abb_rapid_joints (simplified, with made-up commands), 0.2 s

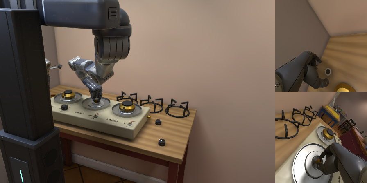R joints -42 58 -33 27 7 -112 144, 445 92 109, 0 0 -100, 0 -100 0, 4, tips 14 34 124, 16 60 125, 7 45 62, -10 43 56, -22 42 51. L joints 61 60 -87 46 34 -45 56, 561 566 67, 0 0 -100, -64 -77 0, 39, tips 15 -9 124, 15 -84 126, 6 -44 74, -10 -40 66, -22 -40 59. Torso joints 694. Base. Camera -564 -544 637, 87 32 -37, 36 -93 3
T_ROB_R: MoveAbsJ [-42.2,58.3,-32.7,27.2,6.5,-112.3,143.8], v10, fine, tool0;
T_ROB_R: g_MoveTo 3.7;
T_ROB_R: Set_thumb [13.9,33.9,123.9];
T_ROB_R: Set_index [15.8,60.0,125.2];
T_ROB_R: Set_middle [6.6,45.2,62.3];
T_ROB_R: Set_ring [-9.8,42.6,55.9];
T_ROB_R: Set_little [-22.1,41.8,51.0];
T_ROB_L: MoveAbsJ [60.7,59.9,-86.9,45.8,33.5,-45.4,56.2], v10, fine, tool0;
T_ROB_L: g_MoveTo 39.3;
T_ROB_L: Set_thumb [14.8,-9.3,124.5];
T_ROB_L: Set_index [15.4,-83.6,125.5];
T_ROB_L: Set_middle [6.0,-43.6,74.1];
T_ROB_L: Set_ring [-10.0,-40.2,66.3];
T_ROB_L: Set_little [-21.8,-39.5,59.4];
Set_torso [693.6];
Set_base [0.0,0.0,0.0];

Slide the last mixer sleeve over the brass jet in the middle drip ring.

T_ROB_R: MoveAbsJ [-42.3,58.4,-32.6,27.1,6.5,-112.6,143.8], v10, fine, tool0;
T_ROB_R: g_MoveTo 0.0;
T_ROB_R: Set_thumb [19.0,49.9,118.0];
T_ROB_R: Set_index [18.8,43.0,119.2];
T_ROB_R: Set_middle [6.6,45.2,62.2];
T_ROB_R: Set_ring [-10.0,41.9,56.4];
T_ROB_R: Set_little [-21.7,41.8,51.0];
T_ROB_L: MoveAbsJ [60.6,59.9,-86.9,45.7,33.6,-45.4,56.1], v10, fine, tool0;
T_ROB_L: Set_thumb [14.8,-9.4,124.5];
T_ROB_L: Set_index [15.4,-83.8,125.5];
T_ROB_L: Set_middle [5.7,-43.7,73.9];
T_ROB_L: Set_ring [-10.1,-40.2,65.6];
T_ROB_L: Set_little [-21.9,-39.7,58.9];
